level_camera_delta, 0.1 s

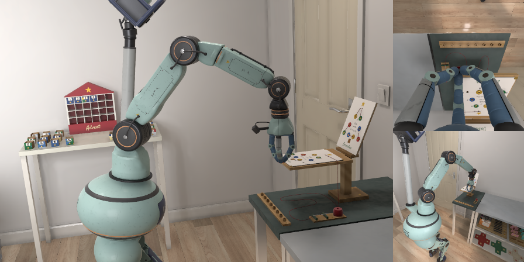R 265 500 1565, 0 100 0, 35 0 94, 3, tips 0 -8 147, 10 5 147, -8 5 147. Base. Camera 1517, -2 24 97, 100 7 0

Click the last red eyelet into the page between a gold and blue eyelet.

R542499523500500500497t500510495i488493493m512493492 B500500500
